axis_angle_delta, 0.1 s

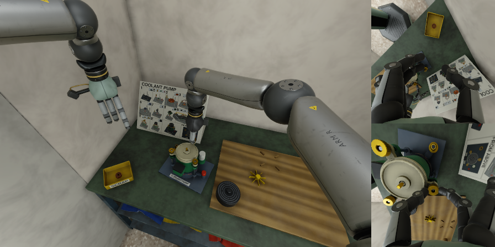R 631 -47 1026, -1 1 -100, 97 -22 -1, 19, tips 0 -18 145, 23 102 129, 0 18 147, -23 102 129. L 588 250 1225, 0 0 -100, 87 49 0, 35, tips 0 27 145, 23 -26 146, 0 -26 146, -23 -103 129. Base. Head -1 45. Camera 138 -1 1622, 70 -1 -71, -2 -100 0

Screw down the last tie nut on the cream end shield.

right position: 0.1 0.0 1.0; rotation: -0.01 0.02 -1.00 3.5; gripper: 0.0; thumb: 0.0 0.9 -0.4; index: 0.0 0.0 0.0; middle: 0.0 -1.0 -0.3; ring: 0.0 0.0 0.0
left position: 0.0 0.0 0.0; rotation: 1.00 -0.01 0.02 0.1; thumb: 0.0 0.0 0.0; index: 0.0 0.0 0.0; middle: 0.0 0.0 0.0; ring: 0.0 0.0 0.0
base: 0.0 0.0 0.0
